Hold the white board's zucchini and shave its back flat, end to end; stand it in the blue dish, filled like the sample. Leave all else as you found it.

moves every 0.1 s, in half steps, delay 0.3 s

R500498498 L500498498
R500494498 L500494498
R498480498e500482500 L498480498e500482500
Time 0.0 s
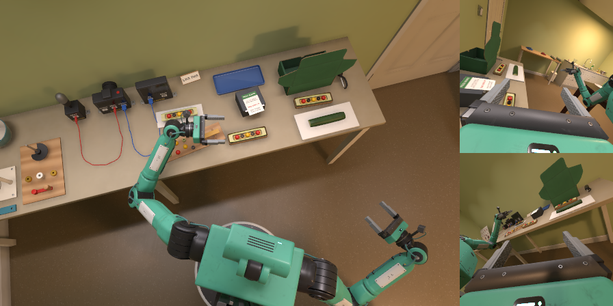C572 R644827293437506577573539556110e623878198 L491808375600507503504482402110e393857310

R498464498e498464500 L498464498e500464500
R498452498e502454502 L498450496e500454502
R500448498e506456502 L500446496e500454506
R500450498e506456502 L500450498e500456506
R500458498e502460502 L500458498e502460502
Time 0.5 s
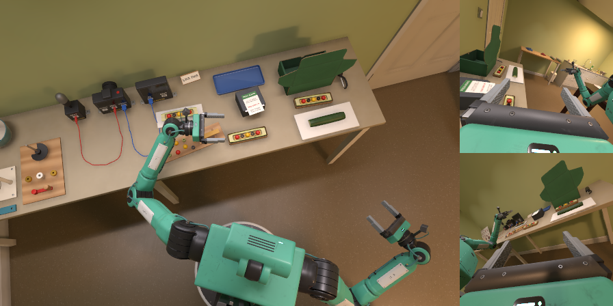C572 R644820293437506577573539556110e624872198 L491801375600507503504481402110e393850310

R500462498e498462500 L500462498e502462500
R498466498e494462500 L498468498e502464496
R498480498e492472499 L498480498e502476494
hold
hold
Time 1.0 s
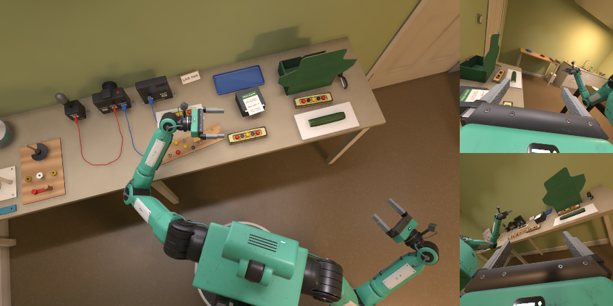C572 R644809293437506577573539556110e624860198 L491790375600507503504481402110e393839310

hold
hold
hold
B500498501
L500498498 B501494505
B503489510
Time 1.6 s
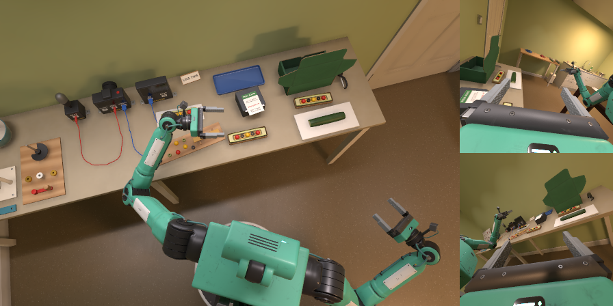C572 R644808293437506577573539556110e623859198 L491789375600507503504481402110e393838310

B505483514
B506476518
B507471523
B509466528
B511461532
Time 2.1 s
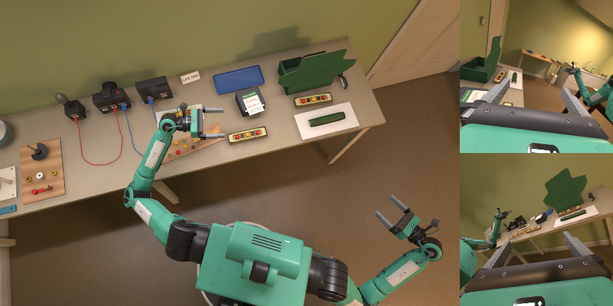C572 R647808297434507575571539559110e632859203 L492789374600507506507481402110e398838305

B512456536
B513452539
B514448543
B516444546
B517441549
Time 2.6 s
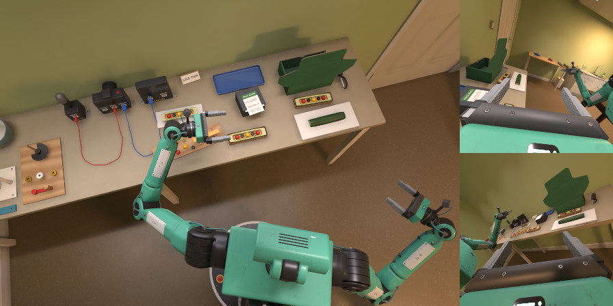C572 R660808313426506567563539567110e657859219 L496789371598507518519481404110e412838290

B517438550
B518435553
B519434554
B520432557
B521431557
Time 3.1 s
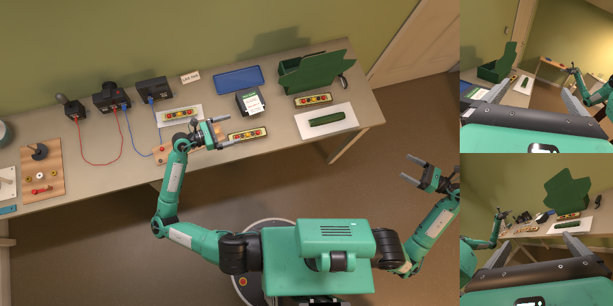C572 R675808341415506552550539577110e690859248 L504789368593507536536481409110e436838272

B521430558
B520431557
B520430557
B520432556
B520433555
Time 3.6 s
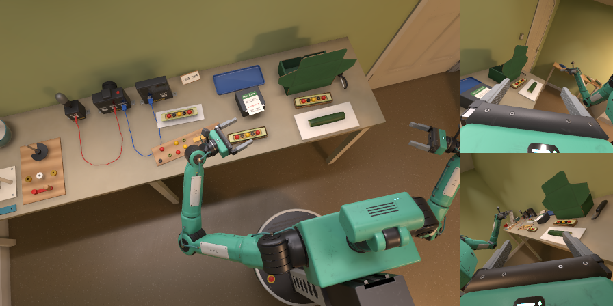C572 R686808377406506532532539586110e721859290 L513789366583507555555481419110e467838258

B519434554
B518437552
B517440550
B516443547
B515446544
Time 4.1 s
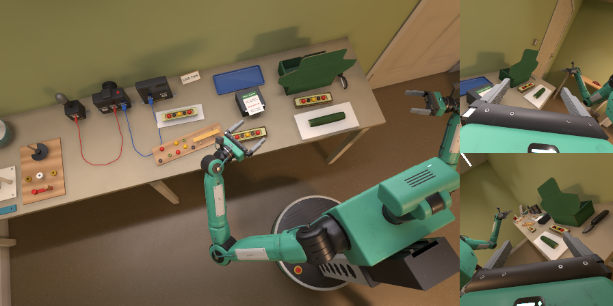C572 R689808413401506511513539591110e741859335 L522789366570507571571481432110e500838251

B514450541
B513454538
B511459534
B509464530
B508469526
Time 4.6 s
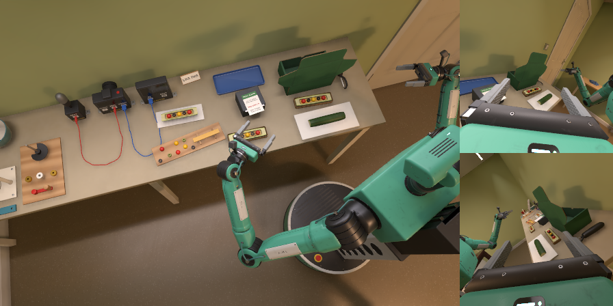C572 R685808442400506494497539592110e750859373 L529789367557507582582481445110e526838250

B507474521
B505480516
B504485512
B502491507
hold
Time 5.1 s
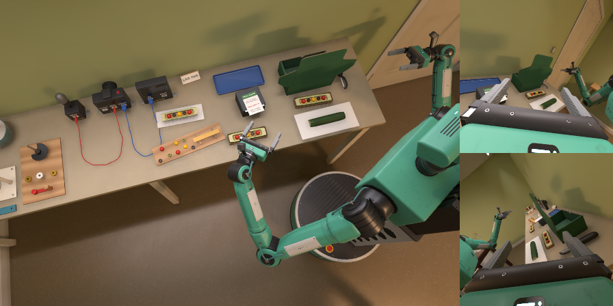C572 R681808459401506484488539591110e752859395 L533789369548507587587481454110e540838251

hold
hold
hold
hold
hold
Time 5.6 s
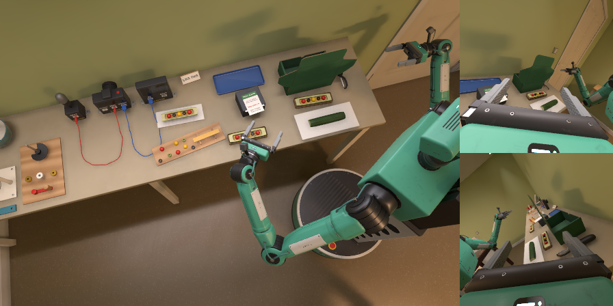C572 R680808462402506483486539591110e752859398 L533789368546507588588481455110e542838251

hold
R502498498500500500460
R500500502502498498460
R498504506504494496460
R495512516509486489462
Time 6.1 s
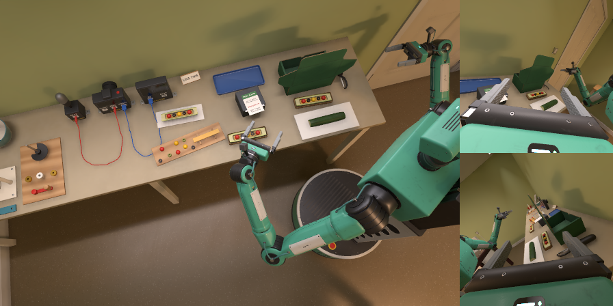C572 R680808462402506483486539591110e752859398 L533789369546507588588481455110e542838252

R490520527515478483500
R485528533520470476500
R481532536524466474500
R478532532526462478500e523424588
R476532528527460480500e525416584
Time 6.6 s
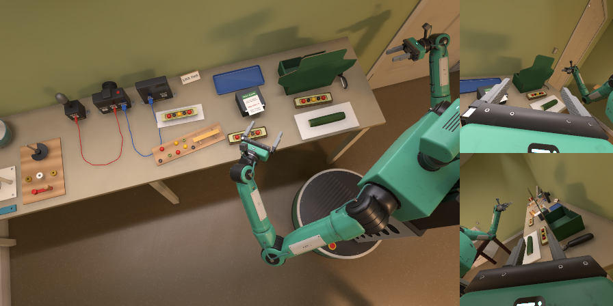C572 R678812466406518471478533592047e755852411 L533789369546507588588481455110e542838252

R472534522527460482500e518408583
R467534521525460484500e512402581
R465534517525460486500e500404578
R465536513525458488500e479422570
R463536509525458490500e453454562
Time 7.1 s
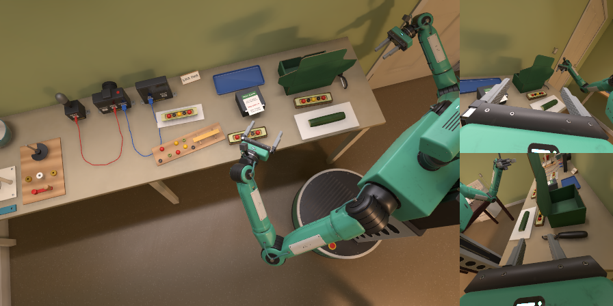C572 R670822475428545447449518584047e760828434 L533789369546507588588481455110e542838251

R460536505523456492500e438476553
R458536501522456494500e431486547
R456536499522454496500e429488544
R456536495520454498500e429490540
R455534493518454499500e430490533
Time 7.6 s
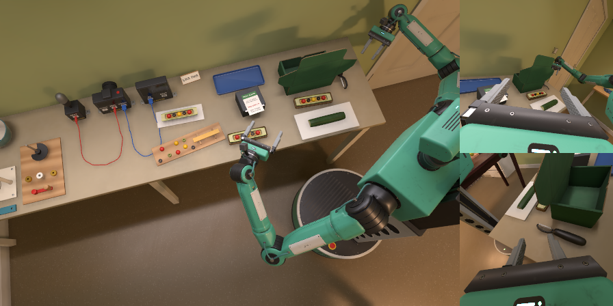C572 R661832478458565436420507560047e747816450 L533789369546507588588481455110e542838251

R455534489516452501500e430488529
R457534487512452501500e430486527
R459532485510452501500e432484525
R465528485506454502500e435484521
R473522486504462502500e449482516
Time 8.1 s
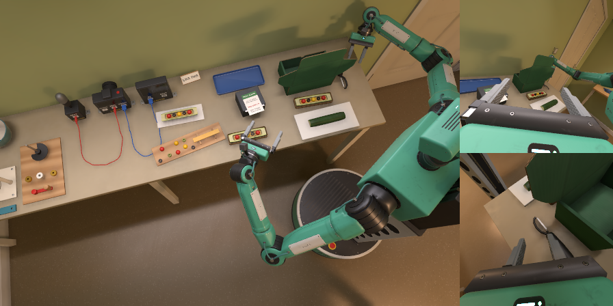C572 R648842477488576436402501519047e729812460 L533789369546507588588481455110e542838251

R483514489502474502500e465482513
R494506494502486502500e481488508
R498500498
Re494494502
hold
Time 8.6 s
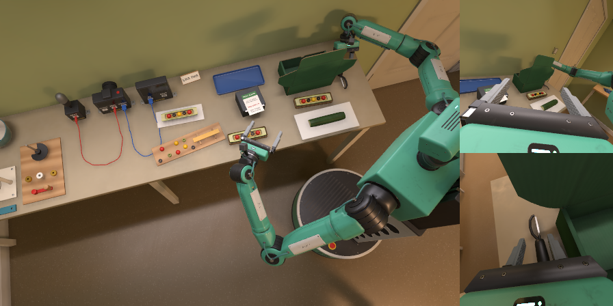C572 R641849475510579439401500485047e718808464 L533789369546507588588481455110e542838251

hold
hold
hold
hold
R504496496
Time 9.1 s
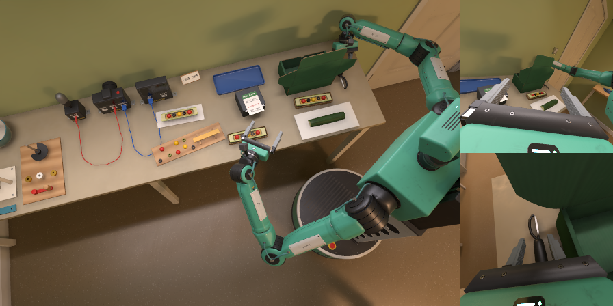C572 R640849475510579439401500484047e718807464 L533789369546507588588481455110e542838251

hold
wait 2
R502502498
R502506498e496492504
R504518496e498486506
R504530496500502500500e500488504
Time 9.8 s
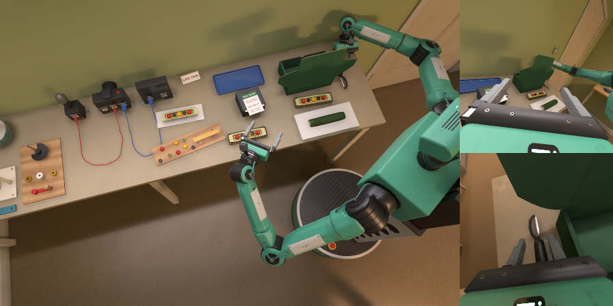C572 R641849474510579439401500484047e718807464 L533789369546507588588481455110e542838251

R504540496e498492502
R504544496500502500500e494504500
R502542496500502500500e494512496
R500536498
R502522498
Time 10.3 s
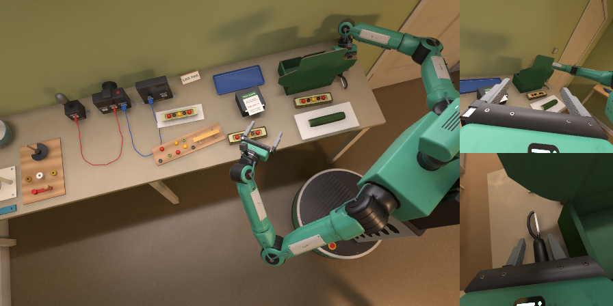C572 R641858474509579439401500485047e719804464 L533789369546507588588481455110e542838251

R502510498
hold
R500500498500502500500
R500500498500502500460
R502500498500500500460
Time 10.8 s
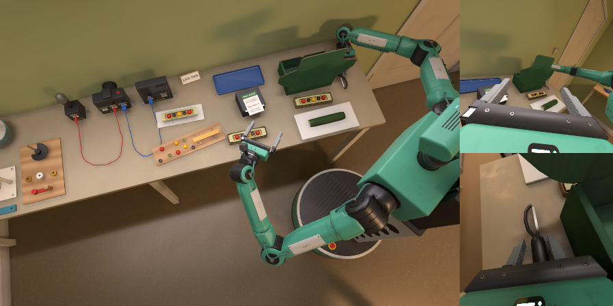C572 R641864474509579439401500486047e718806464 L533789369546507588588481455110e542838251

R502500498500500500460
R502500498500500500472
hold
hold
R504498498
R506498498498502500500
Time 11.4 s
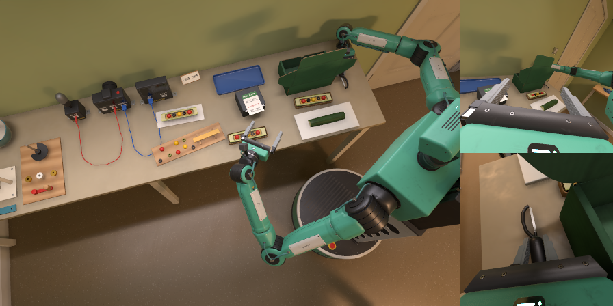C572 R641864474508579439401500487027e718806464 L533789369546507588588481455110e542838251

R512498495492508499500
R517498491488514499500
R523496488486516499500
R525496488484518499500
R525496490482520499500
R525496490480518500500
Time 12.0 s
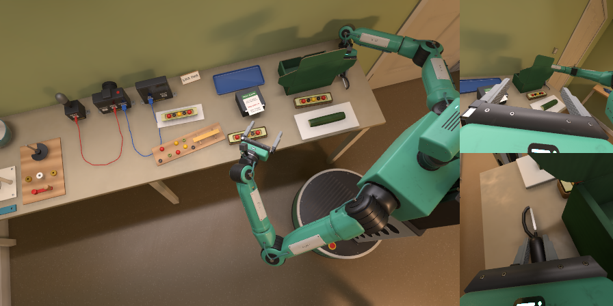C572 R645864472503574433400500495027e723807463 L533789369547507588588481455110e542838251

R525496488480518502500
R523496488482518501500
R519498490486514501500
R513498493490510501500
R508498495
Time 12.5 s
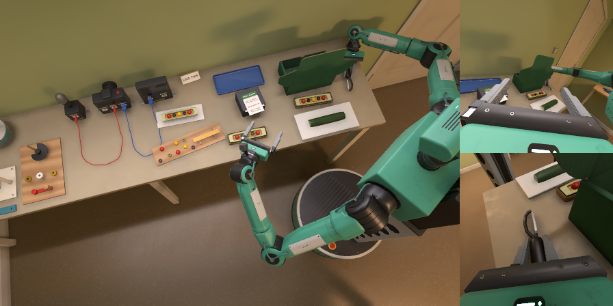C572 R651863470490561422401500513027e731808460 L533789369546507588588481455110e542838251

hold
hold
R502490498
R502478498
R504456498500502502500
R510442497
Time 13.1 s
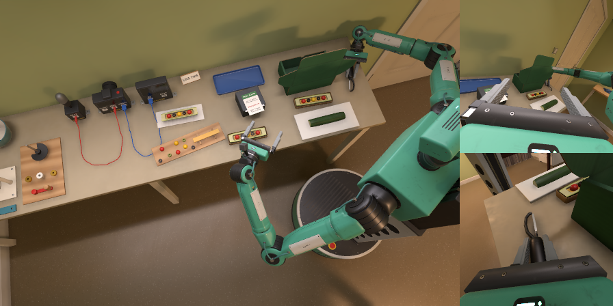C572 R653863469486558420402500518027e734807460 L533789369546507588588481455110e542838251

R529446492496508500500
R549458486494516500500
R571466480492524503500
R586470473490528505500 L502498498500500500460
R588468467488532503500 L502504502498500502460
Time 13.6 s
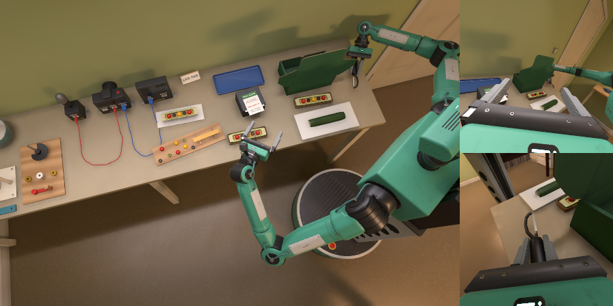C572 R657851468482556419403500522027e744801458 L533789369547507588588481455110e542838251

R577462460486534501500 L505516508496502504460
R556452450484536499500 L508538521489504511500
R533442439480536498500 L509562539481506517500
R501438432477532494500 L512580551478508522500
R470440426475526490500 L516590557476510524500
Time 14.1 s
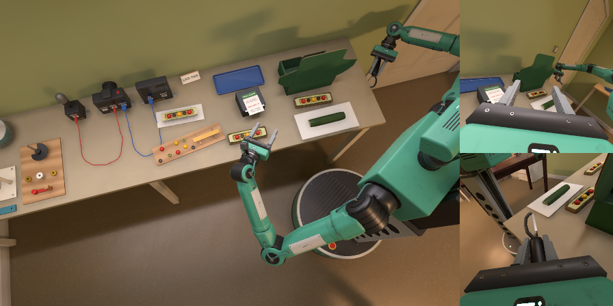C572 R679842459457548423413502550027e770779444 L534792370547510587587483455060e541837253

R448446426473522488500e515482483 L517594559474512526500
R436452429473518488500 L517596559474512528500
R426456431473514488500 L516594557474512528500
R423462432473514486500 L514592557474512528500
R421470434473512486500 L512588555476512526500
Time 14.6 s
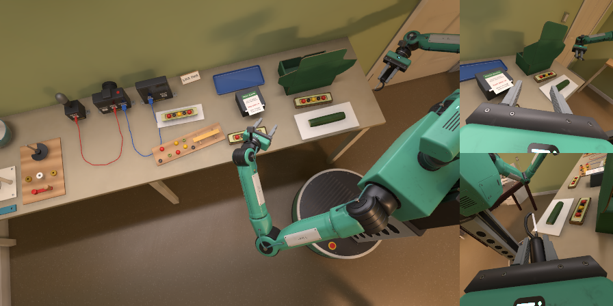C572 R673827440440535428431522569027e777767437 L538815386550540577586491449060e536834265

R417478436471512486500 L514580549478512524500e498502572
R415484436469512486500 L511560535483510519500
R417490438469512486500 L506536522489506513500
R417496438467514485500 L503516508
R419504440467516485500
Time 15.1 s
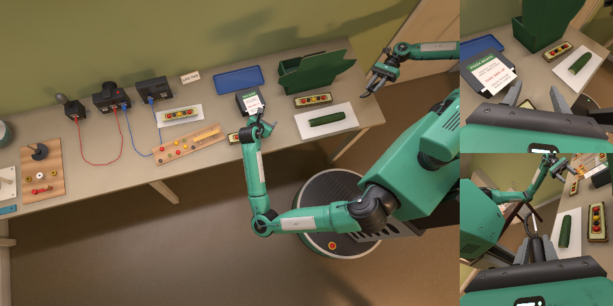C572 R651819423435524428444549567027e771777443 L542840401545567559580499440060e534834283

R421512444465518485500
R424518448465520483500
R428524451465522483500
R430530457465524485500
R433530465467528485500
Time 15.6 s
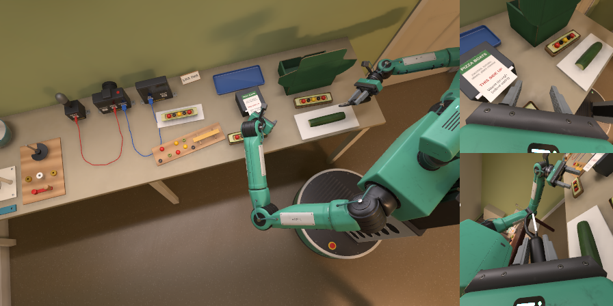C572 R629821407427511432462576553027e758796451 L543843403543571556579500439060e534834285

R433530469469532482500
R432526475471536482500
R432520481473538482500
R431514487475540482500
R429510491477542482500e426586478
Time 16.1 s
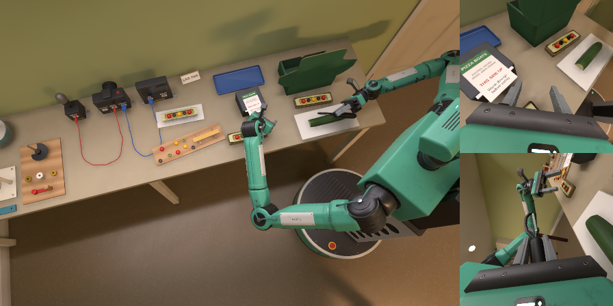C572 R610829398413504451487594532027e745816452 L543843403543571556579500439060e534834285

R429504493477542482500e415590470
R431498493477542484500e403586467
R438496497481538485500e405574465
R448494498485532489500
R468494496489520493500
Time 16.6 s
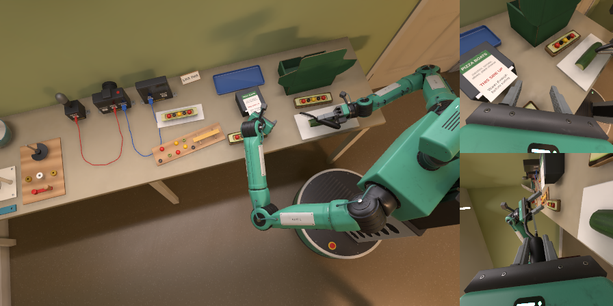C572 R591832395402513485511599509027e724838446 L543843403543571556579500439060e534834285

R486494497494510496500
hold
R500498500
hold
hold
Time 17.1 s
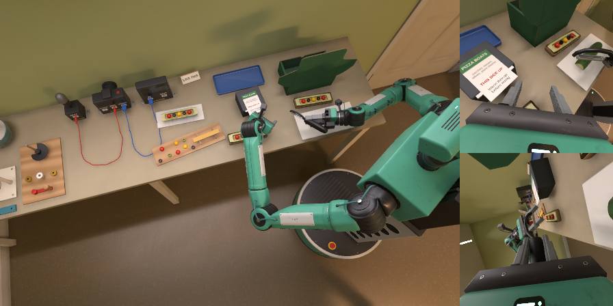C572 R582831394402520504520598495027e711847440 L542843403543571556579500439060e534834285

hold
hold
hold
L504496498
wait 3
B499502497
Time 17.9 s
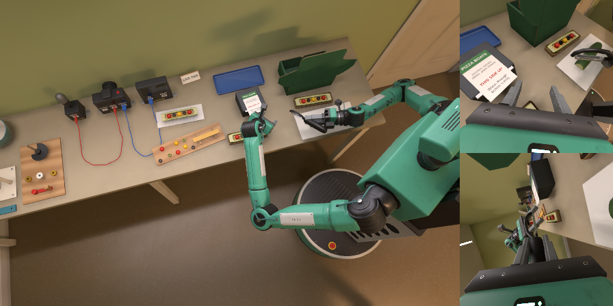C572 R581831395402520503519598495027e711847440 L543843403543571556579500439060e534833285

B495507488
B490515476
B485523463
B480530452
B477536443
B475541435
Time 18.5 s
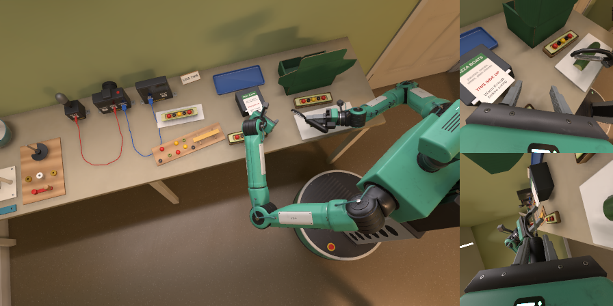C572 R585832395402520508519598494027e718847430 L547843405546571553576500435060e531833288

B473544429
B471546426
B471547425
B472547426
B473544430
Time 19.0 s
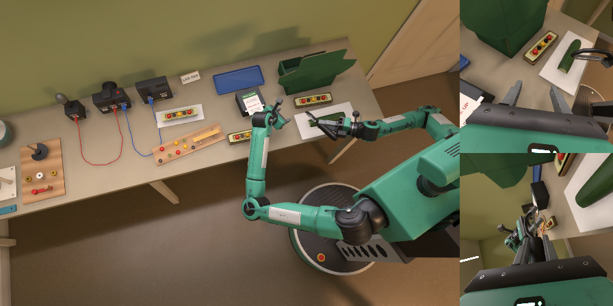C572 R600831388407520531517598489027e738847389 L565843407558571541558500419060e521833298

B474541434
B477536442
B481529452
B486522464
B490515475
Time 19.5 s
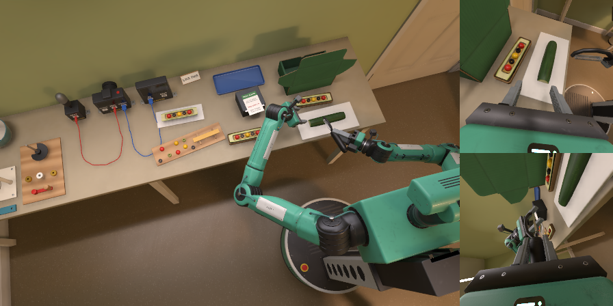C572 R613831377419520555514598485027e748847343 L585843405567571524534500406060e514833311

B495507488
hold
hold
hold
hold
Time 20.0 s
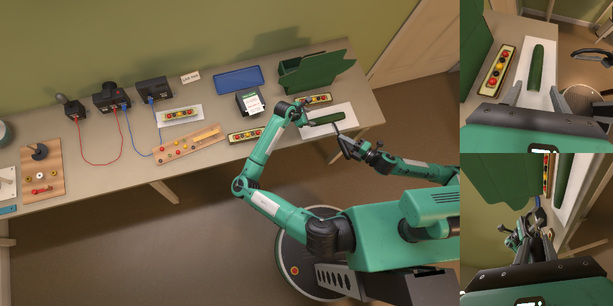C572 R618831373425520563512598484027e748847329 L593843403569571517525500403060e513833316

hold
hold
hold
R500502502 L504502500
R496506506 L510506501
